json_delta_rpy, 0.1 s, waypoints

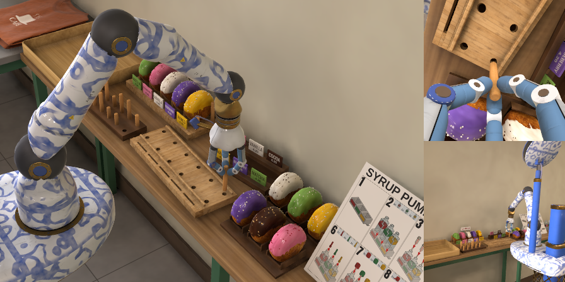R 489 -123 111, 2 1 -100, 100 -7 2, 7, tips 0 -11 146, 10 6 147, -11 6 146. Base. Camera -319 -1092 1170, 49 62 -61, 80 -60 3

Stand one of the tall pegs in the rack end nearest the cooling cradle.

{"arm": {"position": {"x": -0.3, "y": 0.6, "z": -9.1}, "rotation": {"roll": -0.1, "pitch": 1.1, "yaw": 0.5}, "grip": 0.00, "thumb": {"thumb_x": 0.0, "thumb_y": 5.6, "thumb_z": -2.8}, "index": {"index_x": -7.8, "index_y": -4.0, "index_z": -4.0}, "middle": {"middle_x": 7.8, "middle_y": -4.9, "middle_z": -3.9}}, "base": {"forward": 0.6, "left": -0.4, "turn_left": 0.0}}
